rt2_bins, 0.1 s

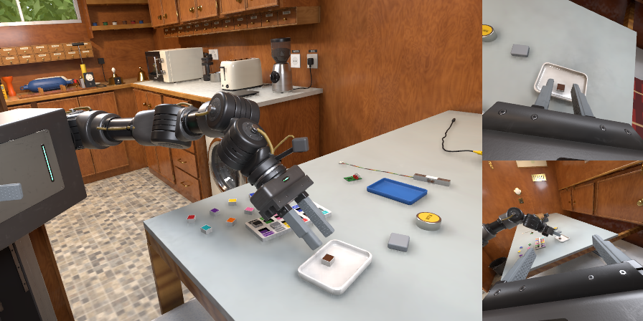R 486 -295 215, 85 52 -7, 52 -85 9, 110. L 825 -20 53, 70 -26 -67, -35 -94 -1, 35. Camera 884 -526 379, -33 88 -34, 94 32 -8

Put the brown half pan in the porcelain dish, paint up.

0 128 128 128 128 128 128 0 118 132 140 128 128 128 174
